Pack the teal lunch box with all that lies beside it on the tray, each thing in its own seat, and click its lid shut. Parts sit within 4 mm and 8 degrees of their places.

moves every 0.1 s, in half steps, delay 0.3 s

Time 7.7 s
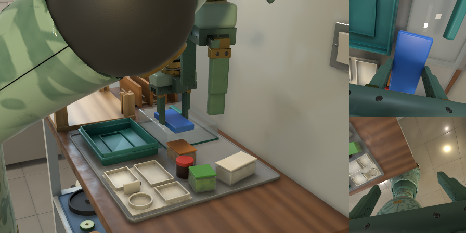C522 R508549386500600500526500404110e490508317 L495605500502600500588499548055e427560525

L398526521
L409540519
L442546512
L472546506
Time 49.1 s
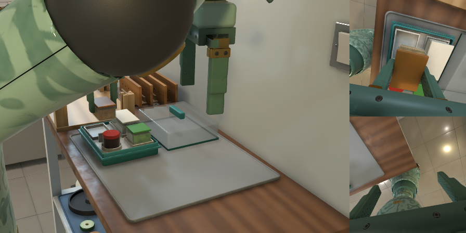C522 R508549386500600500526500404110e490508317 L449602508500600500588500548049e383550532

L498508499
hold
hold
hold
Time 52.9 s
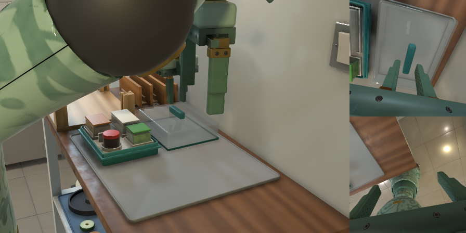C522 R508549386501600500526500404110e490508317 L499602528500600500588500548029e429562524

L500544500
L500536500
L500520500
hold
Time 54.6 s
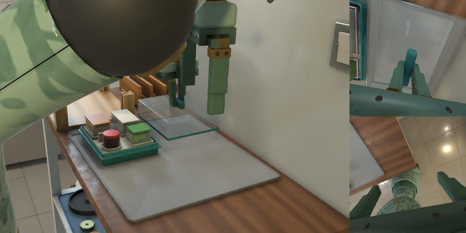C522 R508549386500600500526500404110e490508317 L499602528501600500588499548015e429562524

L404478442
L404484439
L405492440
L412516445498502503500
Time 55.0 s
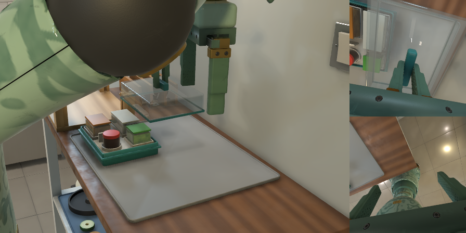C522 R508549386500600500526500404110e490508317 L486588519501600501587499548015e417554529

L425538453
L457556471
L483562489
L497546498
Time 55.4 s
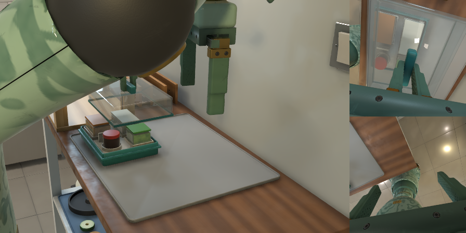C522 R508549386500600500526500404110e490508317 L466588507501600501588499548015e401551532

L500524500
hold
L498500499
hold
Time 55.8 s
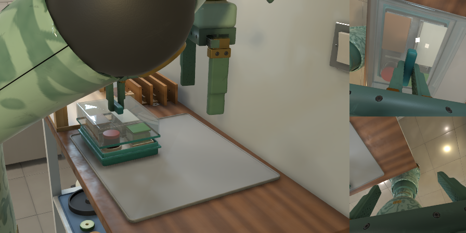C522 R508549386500600500526500404110e490508317 L461600504500600500588500547015e395553533

hold
L500502500
L503506499498498499500
L501508498
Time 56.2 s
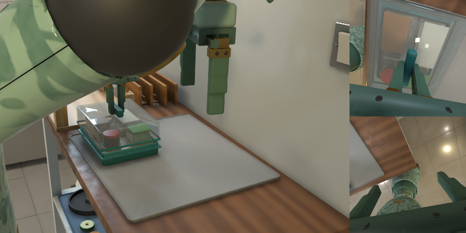C522 R508549386500600500526500404110e490508317 L461601504500600500588500548015e395553533

L498508499500500500500
L497510501
L500510500
L500508500
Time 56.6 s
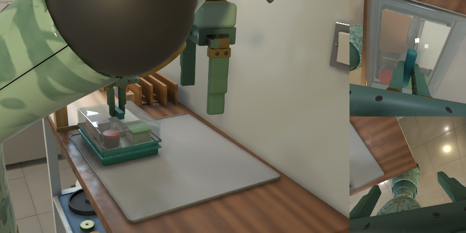C522 R508549386500600500526500404110e490508317 L461603503500600499588500548015e395554533

L498506499
L498502499
hold
hold
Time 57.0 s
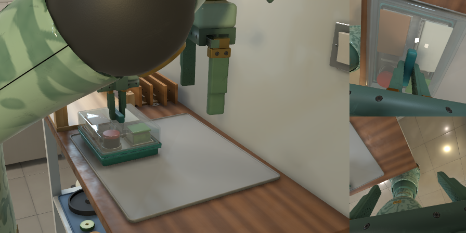C522 R508549386500600500526500404110e490508317 L461605504500600499588500548015e395554533

L498510499
L498520499
L500526500
L500530500
L500530500
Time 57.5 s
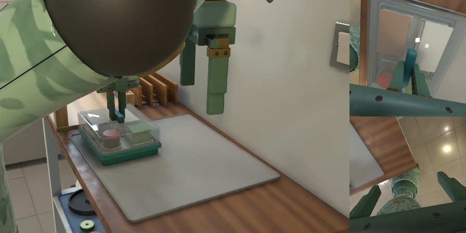C522 R508549386501600500526500404110e490508317 L461605504501600500588499548015e395554533

hold
L500518500
L500506500
L500498500
L500494500
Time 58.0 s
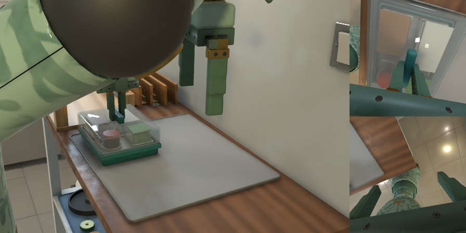C522 R508549385501600500526500404110e490508317 L461606504500600500588500548015e395555533

L500492500
hold
hold
L498496499500500500540
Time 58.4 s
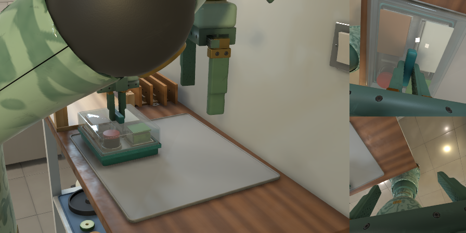C522 R508549386500600500526500404110e490508317 L461605504500600500588500548015e395555533

L498498499500500500540
L498498499500500500540
L500494500500500500540
L500474500500500500540
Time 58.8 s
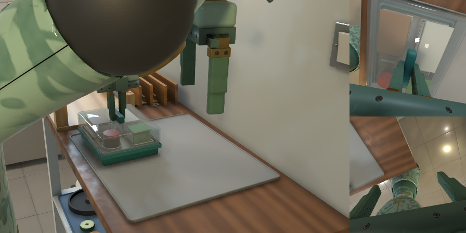C522 R508549386501600500526500404110e490508317 L461605504500600500588500548030e395555533

L496452502500500500540
L485432509
L471420519
L458420532
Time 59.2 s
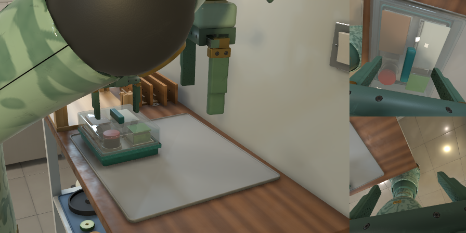C522 R508549386500600500526500404110e490508317 L461601504500600500588500548109e395554533

L448428540
L454446534
L466464526
L481482514
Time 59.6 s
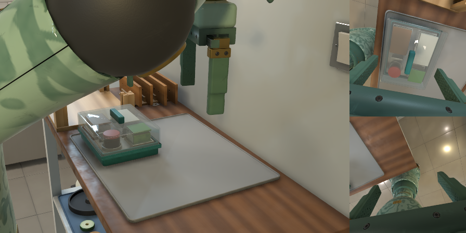C522 R508549386500600500526500404110e490508317 L454585509500600500588500548110e390549532

hold
hold
L500500500
hold
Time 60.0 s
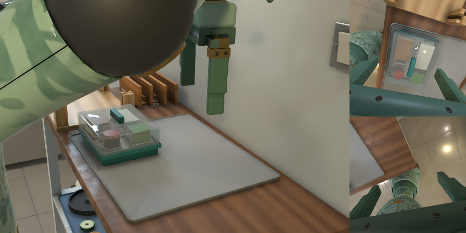C522 R508549386500600500526500404110e490508317 L448578514500600500588500548110e382547532

hold
hold
hold
hold
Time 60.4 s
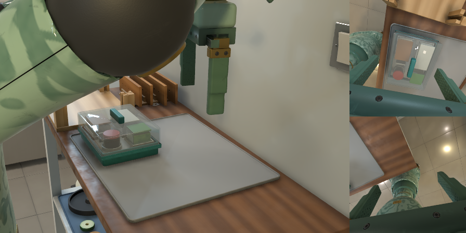C522 R508549386500600500526500404110e490508317 L448578514500600500588500548110e383547532

hold
hold
hold
hold
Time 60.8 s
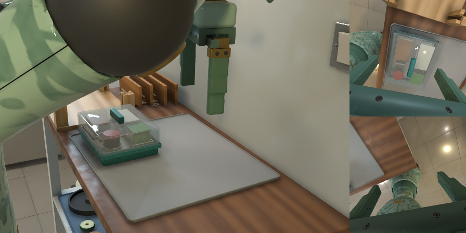C522 R508549386500600500526500404110e490508317 L448578514500600500588500548110e383547532

done
